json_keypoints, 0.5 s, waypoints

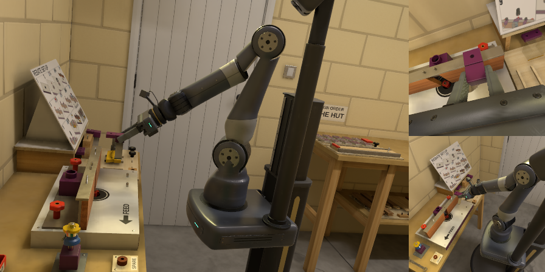R 402 -128 187, 78 -12 -61, -14 -99 1, 31. Base. Camera 540 1042 542, -33 -91 -26, -94 30 15
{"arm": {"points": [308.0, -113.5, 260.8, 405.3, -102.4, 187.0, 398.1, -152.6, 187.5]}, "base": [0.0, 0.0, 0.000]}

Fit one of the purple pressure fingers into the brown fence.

{"arm": {"points": [339.1, 80.6, 253.4, 434.2, 80.6, 179.5, 431.9, 60.3, 179.4]}}
